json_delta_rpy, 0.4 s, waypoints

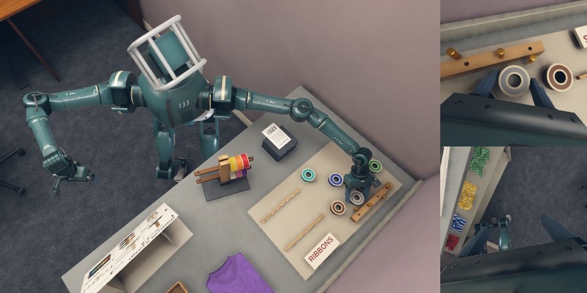R 432 -318 162, 0 0 -100, 0 -100 0, 110. L 393 806 27, 57 15 -81, 25 -97 0, 69. Base. Camera 747 260 1274, -41 -4 -91, -7 100 -1

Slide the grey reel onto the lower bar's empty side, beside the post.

{"right": {"position": {"x": -0.1, "y": 0.2, "z": 0.0}}, "left": {"position": {"x": -0.1, "y": 0.2, "z": 0.0}, "grip": 0.46}, "base": {"forward": -0.1, "left": 0.1, "turn_left": 0.0}}
